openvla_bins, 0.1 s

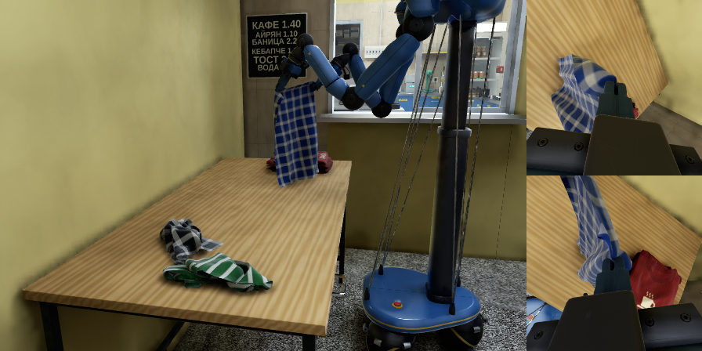R 262 -436 2061, -69 71 14, -41 -54 73, 2. L 75 -401 1931, -47 76 45, -44 -64 63, 3. Base. Camera 1359, -2 -97 -25

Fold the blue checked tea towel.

128 128 128 128 128 128 0 128 128 128 128 128 128 0 128 128 128
